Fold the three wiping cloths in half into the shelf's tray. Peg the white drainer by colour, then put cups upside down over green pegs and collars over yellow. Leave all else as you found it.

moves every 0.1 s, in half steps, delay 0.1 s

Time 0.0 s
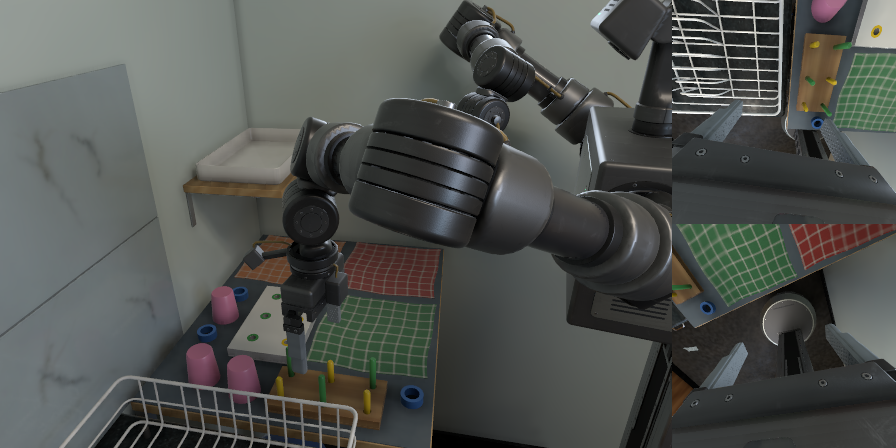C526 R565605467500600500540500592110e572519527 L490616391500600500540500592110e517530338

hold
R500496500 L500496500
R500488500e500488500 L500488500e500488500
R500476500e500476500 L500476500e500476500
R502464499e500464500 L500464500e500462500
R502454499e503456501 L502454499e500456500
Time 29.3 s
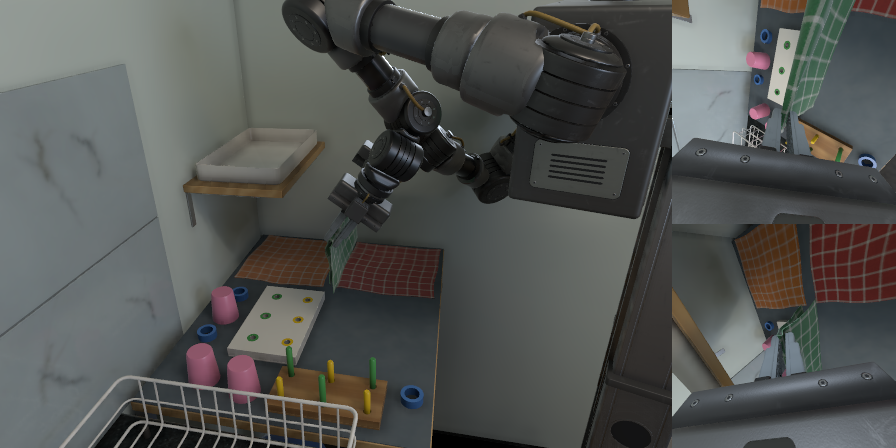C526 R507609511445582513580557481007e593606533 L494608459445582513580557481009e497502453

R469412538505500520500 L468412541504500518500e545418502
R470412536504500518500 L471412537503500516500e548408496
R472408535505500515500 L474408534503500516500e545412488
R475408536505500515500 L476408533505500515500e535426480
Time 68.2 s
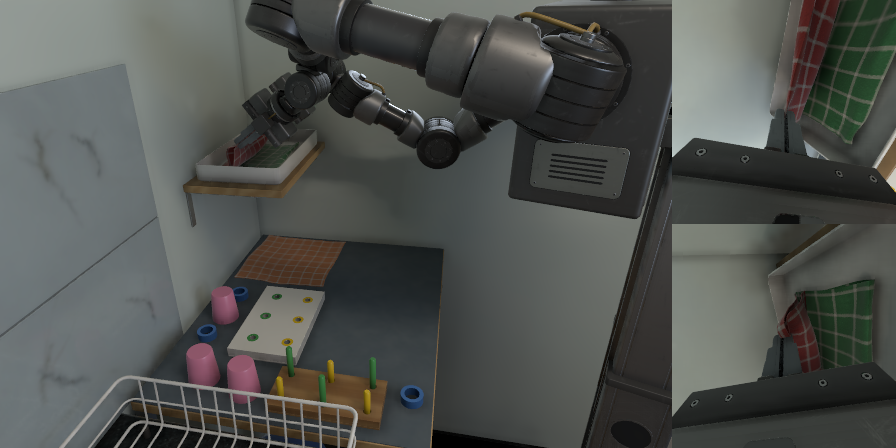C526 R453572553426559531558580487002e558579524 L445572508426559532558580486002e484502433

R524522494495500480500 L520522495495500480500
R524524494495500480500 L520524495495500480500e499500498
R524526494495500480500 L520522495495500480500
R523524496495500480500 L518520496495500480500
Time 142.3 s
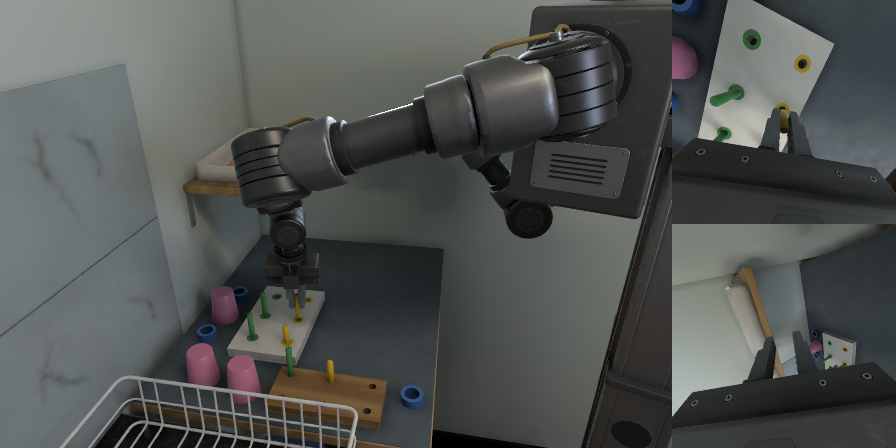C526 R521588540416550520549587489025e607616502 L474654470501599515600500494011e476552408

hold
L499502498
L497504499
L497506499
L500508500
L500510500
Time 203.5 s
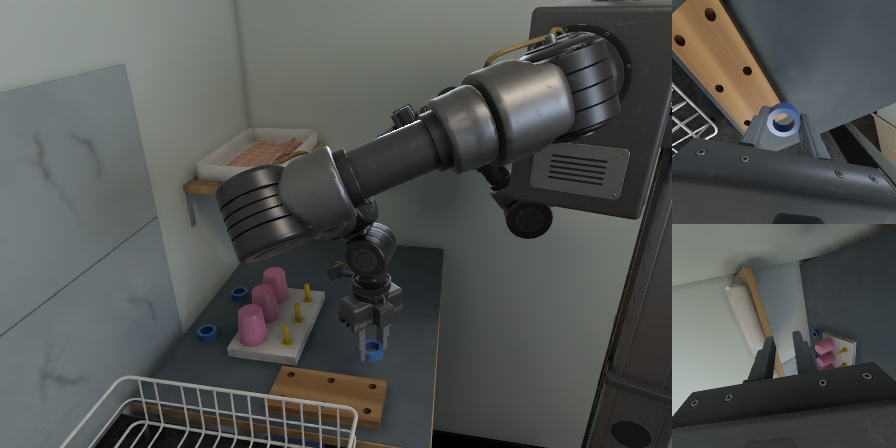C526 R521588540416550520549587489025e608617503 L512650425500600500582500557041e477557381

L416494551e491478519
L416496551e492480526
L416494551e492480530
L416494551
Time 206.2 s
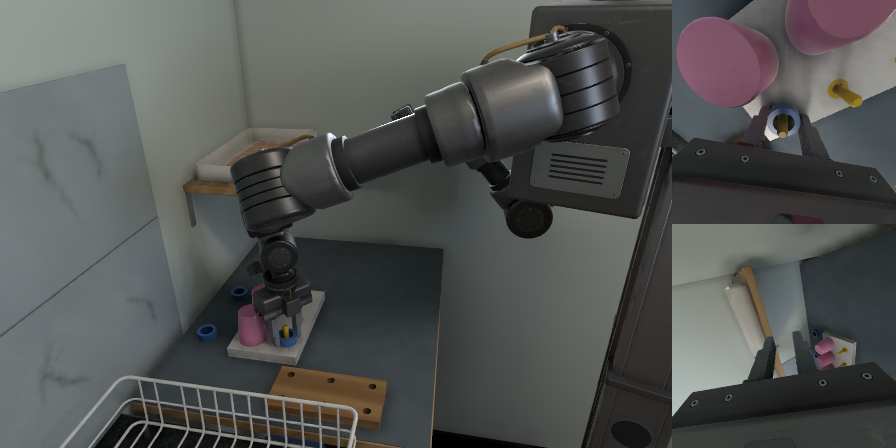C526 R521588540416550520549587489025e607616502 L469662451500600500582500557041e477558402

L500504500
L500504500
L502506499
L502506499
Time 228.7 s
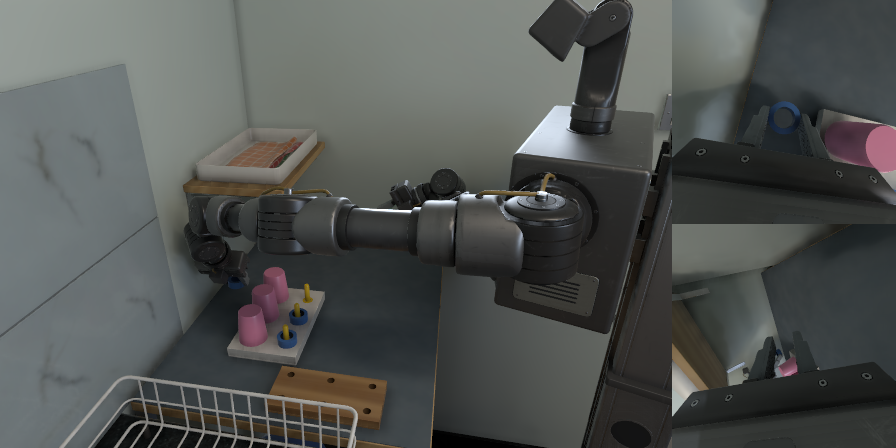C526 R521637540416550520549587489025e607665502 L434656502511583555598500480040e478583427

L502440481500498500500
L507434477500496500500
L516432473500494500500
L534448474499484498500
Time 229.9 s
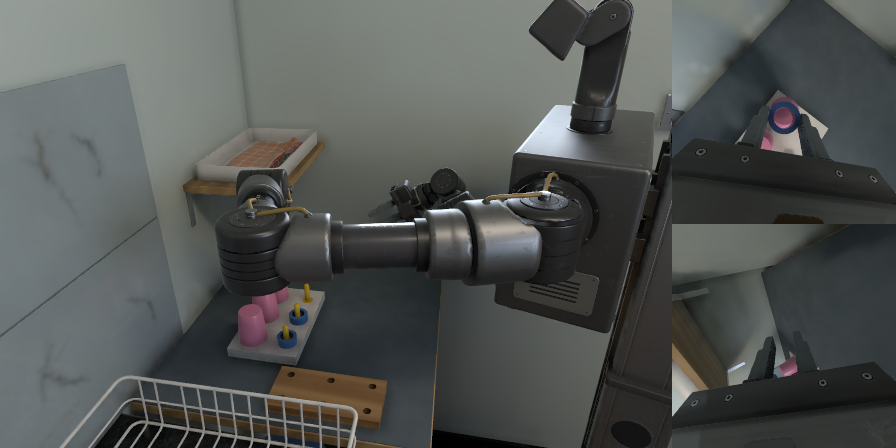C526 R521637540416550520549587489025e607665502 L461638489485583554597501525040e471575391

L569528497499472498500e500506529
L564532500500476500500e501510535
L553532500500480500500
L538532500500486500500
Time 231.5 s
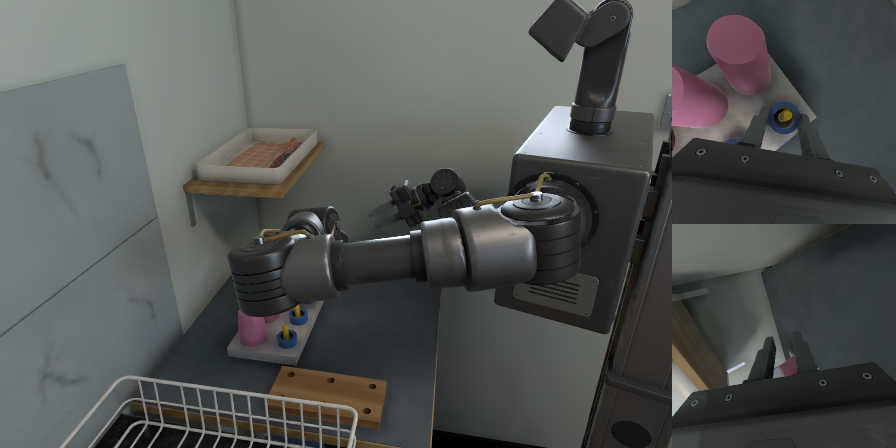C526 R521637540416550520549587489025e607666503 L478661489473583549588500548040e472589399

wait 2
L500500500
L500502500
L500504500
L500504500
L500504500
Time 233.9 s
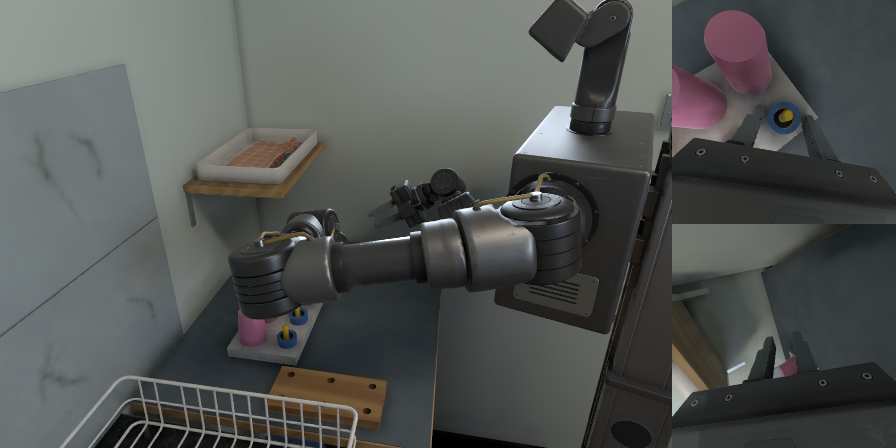C526 R521637540416550520549587489025e607666503 L478662489473583549588500548054e473590399

L506478493
L507468490
L508456488
R500500500500500500508 L510446484499500498504
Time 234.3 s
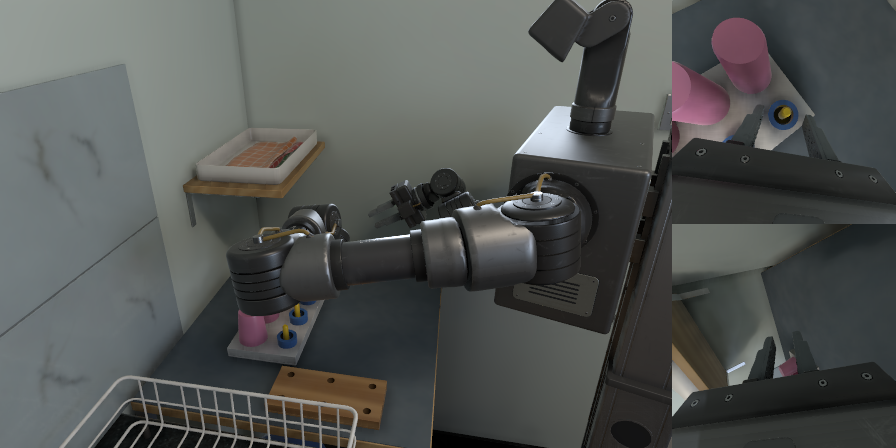C526 R521637540416550520549587489025e607666503 L479659488473583549588500548054e472588398

L516442477497502497500
R500500500500500500522 L522440470492506497516
L531438462487512495500
R500498500500500500521 L538436452481516491512e500418491
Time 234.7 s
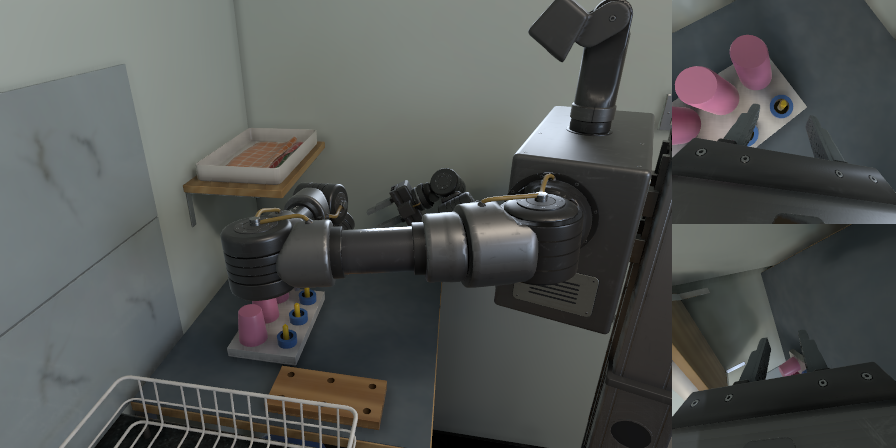C526 R520637540416550520549587489047e607666503 L482647483475584548589500546070e471579396

L543436445475520489500e505398491
R502500499500500500523 L547436444475522489512e511394491
L550440442474524492500e515396489
R502500499500500500517 L549446443475526494509e517412488
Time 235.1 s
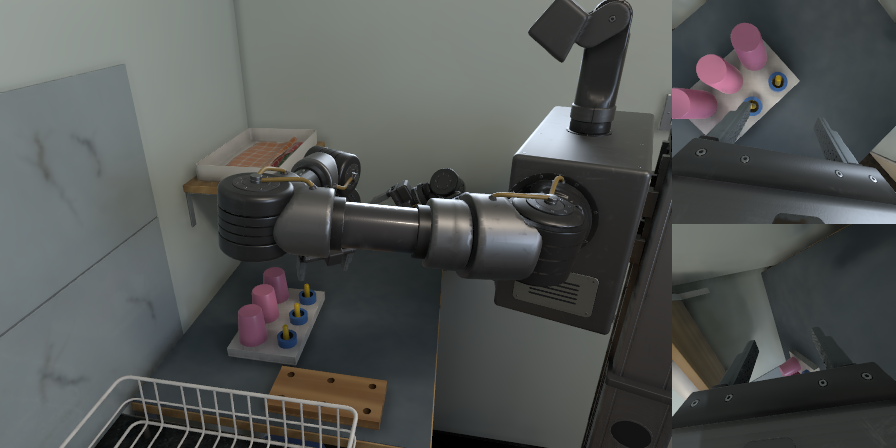C526 R520637540416550520549587489083e607666503 L490634473485591539594500535094e472561394

L544454447478524495500e516430491
R501500502500500500508 L538464454480522494505e516442491
L532474464484518494500e515454493
R500500500500500500503 L525480473488514497500e510470498
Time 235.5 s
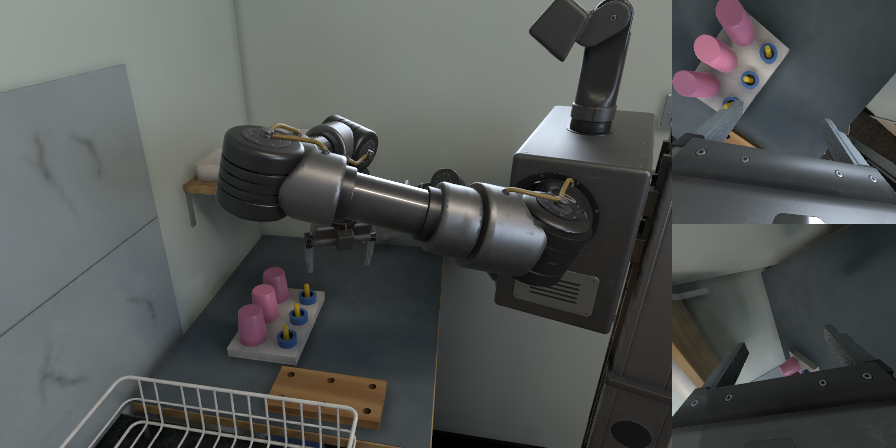C526 R521637540416550520549587489107e607666503 L498625463494596527598501520108e475546392

R500500500 L519484483492510497500e506482499
L510490489495506498500
L506496493
hold
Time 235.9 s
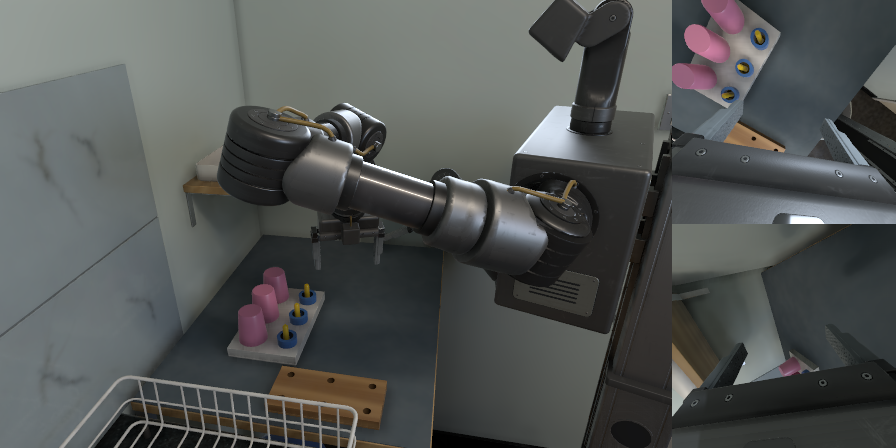C526 R521637540416550520549587489110e607666503 L502622459497598521599500512108e477542391

hold
hold
L501500502
hold
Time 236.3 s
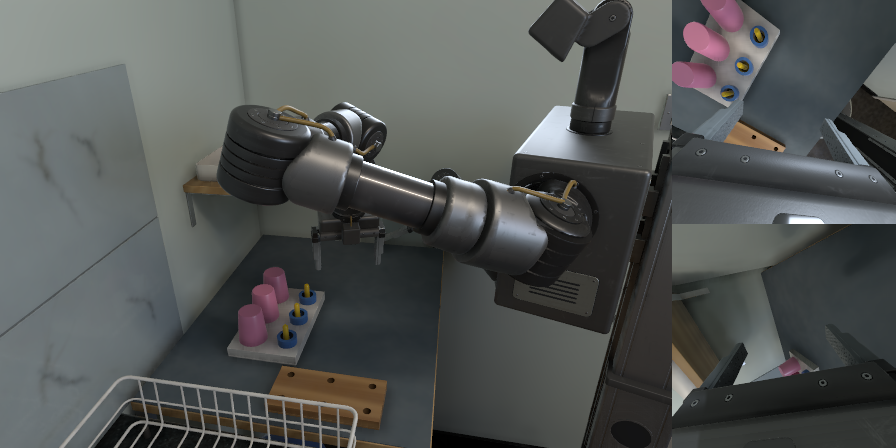C526 R521637540416550520549587489110e607666503 L502622458497598521599500512108e477542391

hold
hold
hold
hold
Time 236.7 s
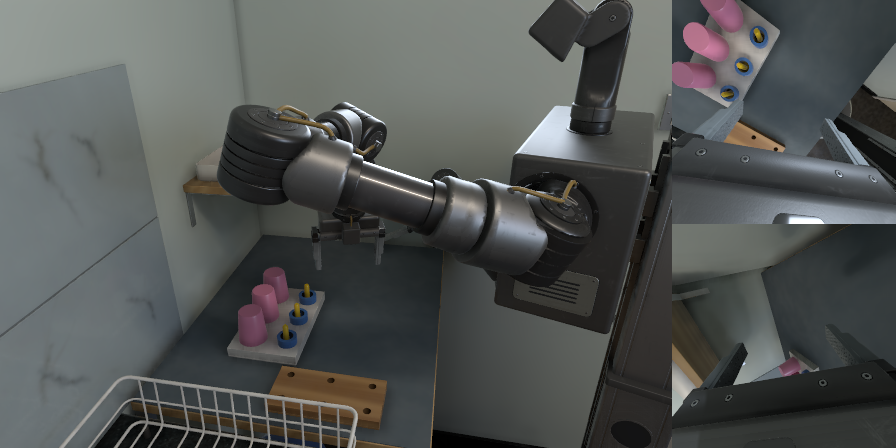C526 R521637540416550520549587489110e607666503 L502622458497598521599500512108e477542391

done
